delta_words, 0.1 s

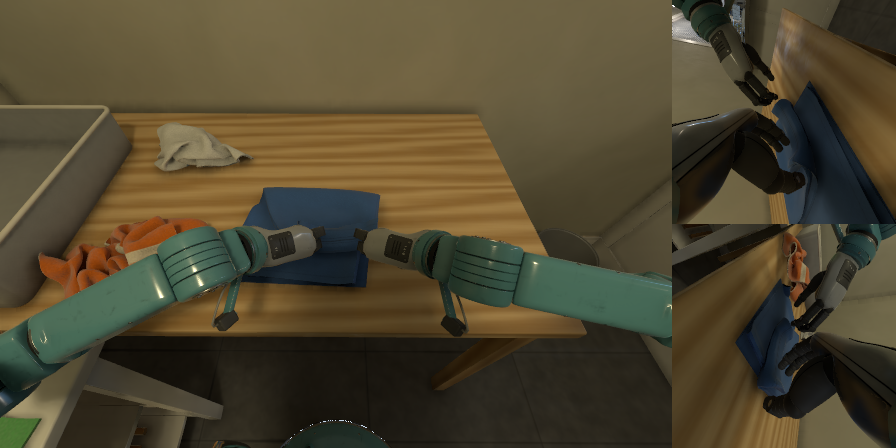R 92 455 296, 15 79 59, -95 -4 29, 45, tips 15 17 124, 21 77 125, 4 77 125. L -80 455 301, -14 79 59, -96 4 -27, 45, tips 15 -17 124, 21 -77 125, 4 -77 125. Base. Head 0 53. Camera 528, 0 79 61, 100 0 0

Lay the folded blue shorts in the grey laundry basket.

R right 10 up 9 near 3 tipnear 3 cw 2 tipleft 1 close 1t500500500i500500500m500500500 L left 11 up 8 near 4 tipnear 3 ccw 2 tipright 1 open 1t500500500i500500500m500500500 B500500500
